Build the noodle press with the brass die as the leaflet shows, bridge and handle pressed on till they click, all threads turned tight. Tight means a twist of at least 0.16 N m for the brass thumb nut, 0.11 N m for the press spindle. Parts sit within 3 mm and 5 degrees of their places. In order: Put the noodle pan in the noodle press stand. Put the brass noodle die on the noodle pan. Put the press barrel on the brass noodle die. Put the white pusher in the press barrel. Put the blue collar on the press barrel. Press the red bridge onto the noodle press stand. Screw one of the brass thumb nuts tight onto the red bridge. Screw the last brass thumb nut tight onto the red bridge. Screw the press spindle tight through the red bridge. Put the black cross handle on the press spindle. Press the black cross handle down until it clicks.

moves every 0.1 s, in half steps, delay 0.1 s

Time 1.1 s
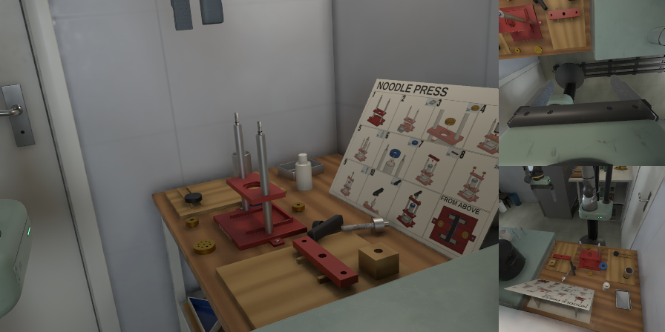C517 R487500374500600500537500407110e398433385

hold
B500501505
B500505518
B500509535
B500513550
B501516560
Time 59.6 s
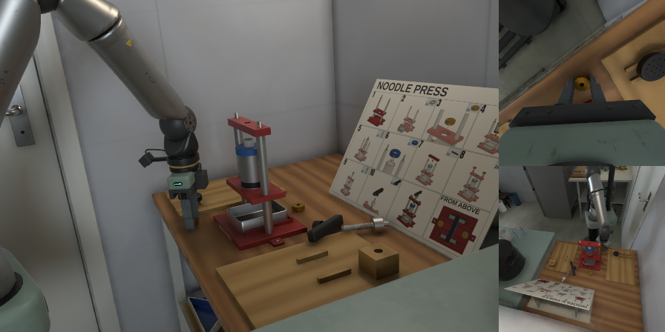C517 R460602468500600500514500599029e423476421

hold
hold
R500474500
R499446497
R501418492
R501400485
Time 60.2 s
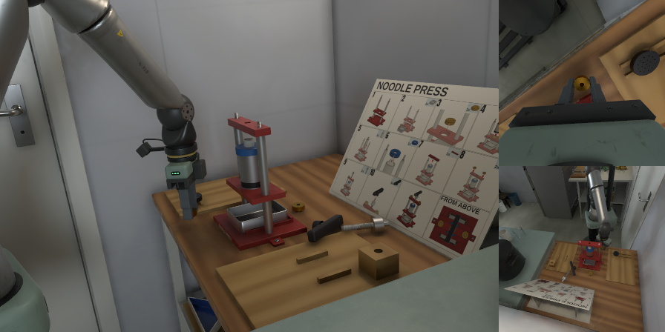C517 R460594468500600500514500599029e419473419

R501386479
R501382479
R501378479
R502378480
R513382485
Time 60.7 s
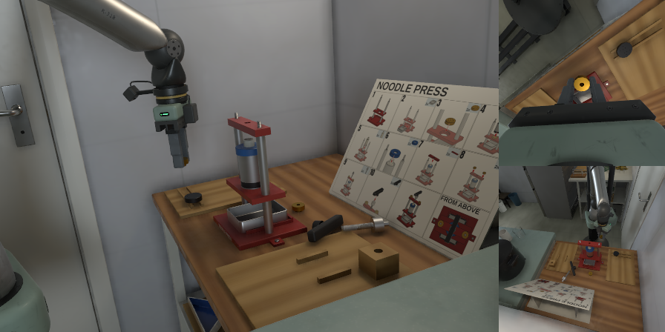C517 R460562462500600500514500599029e399464410

R529390495
R560420516
R589456536
R606484550
R601498552
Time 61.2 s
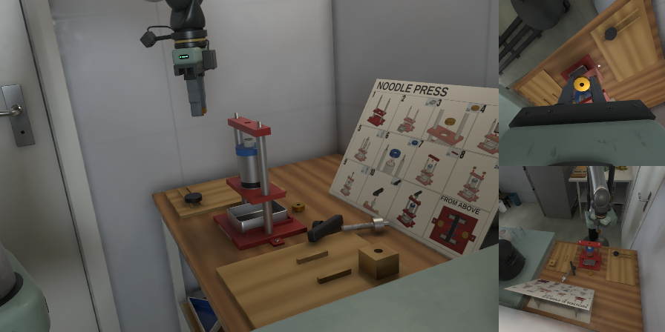C517 R475540466499600500514500599029e402465410

R579506541
R554506526
R527504513
R509504505
hold
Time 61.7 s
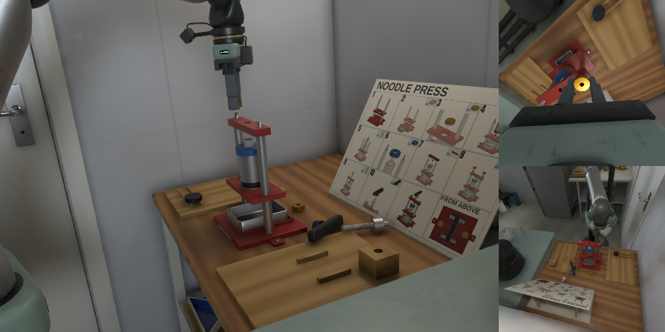C517 R491540474500600500514500599029e421474417

hold
hold
hold
R500508500
R500518500500498500500
R502520501
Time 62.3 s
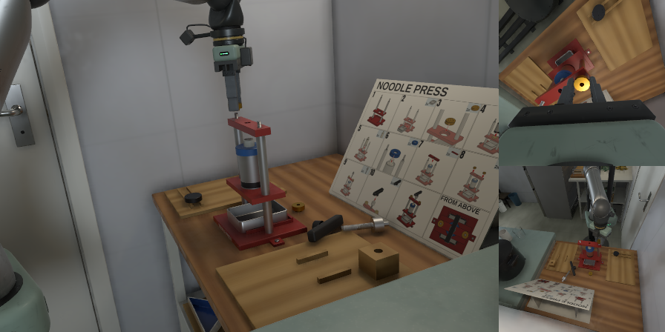C517 R491541474500600500514500599029e421474417

R502518501
hold
R500504500
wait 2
R500504500500534500500
R500504500500568500500
